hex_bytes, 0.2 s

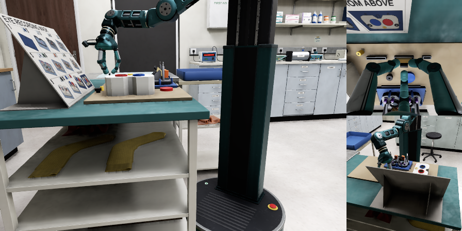R -301 69 1087, 0 100 0, 38 -1 93, 23, tips 0 -20 152, 17 10 152, -17 10 153. Base. Camera 1014, 0 26 97, 100 1 0

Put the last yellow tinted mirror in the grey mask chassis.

7FF800858800800800D77800800800800800800800800800800800800
